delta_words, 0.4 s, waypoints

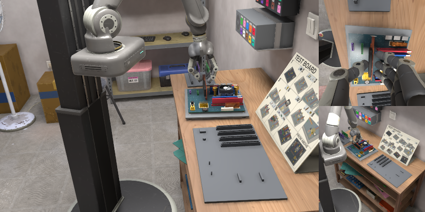R 169 595 1435, 11 99 0, 99 -11 -5, 16, tips 0 -21 176, 30 19 178, 0 19 178, -30 19 178. Base. Camera 717, -3 46 89, 100 7 0

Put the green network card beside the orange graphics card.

R up 14 tipaway 0 open 1t500499500i500500500m500500500r500500500 B500500500
